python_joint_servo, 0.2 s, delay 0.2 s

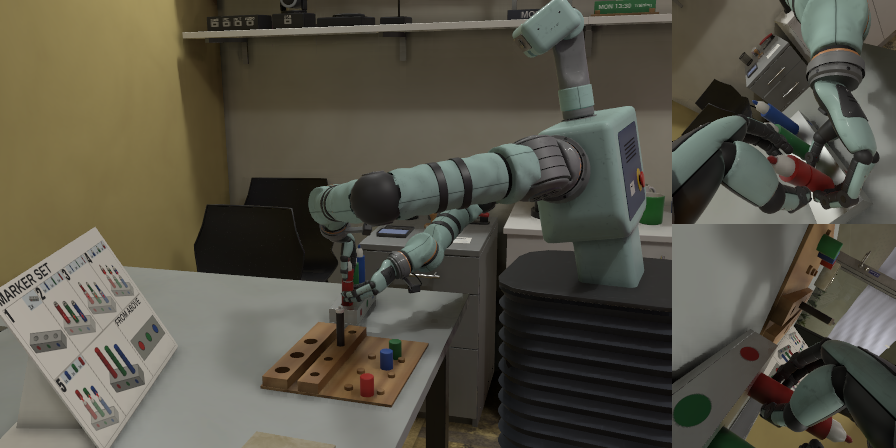R joints 69 18 -84 87 -15 -34 22, 512 168 66, 90 28 -34, -30 95 0, 20, tips 13 22 104, 20 54 106, 6 54 105. L joints 73 67 -71 101 -90 52 134, 515 167 117, 0 0 -100, -31 95 0, 38, tips 12 -14 104, 20 -65 105, 5 -65 105. Torso joints 196. Base. Camera -231 1541 610, 48 -85 -24, -88 -48 -3
right.servo_j([1.201, 0.315, -1.471, 1.510, -0.261, -0.588, 0.384])
right.gripper.move(0.020)
right.move_thumb(0.013, 0.022, 0.104)
right.move_index(0.020, 0.054, 0.106)
right.move_middle(0.006, 0.054, 0.105)
left.servo_j([1.275, 1.177, -1.243, 1.759, -1.578, 0.901, 2.339])
left.gripper.move(0.038)
left.move_thumb(0.012, -0.014, 0.104)
left.move_index(0.020, -0.065, 0.105)
left.move_middle(0.005, -0.065, 0.105)
torso.move(0.196)
base.move(0.000, 0.000, 0.000)

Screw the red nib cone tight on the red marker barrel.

right.gripper.move(0.005)
right.move_thumb(0.015, 0.036, 0.100)
right.move_index(0.018, 0.045, 0.103)
right.move_middle(0.006, 0.048, 0.103)
left.servo_j([1.275, 1.177, -1.242, 1.761, -1.578, 0.900, 2.336])
left.gripper.move(0.026)
left.move_thumb(0.013, -0.021, 0.104)
left.move_index(0.020, -0.059, 0.105)
left.move_middle(0.005, -0.057, 0.105)
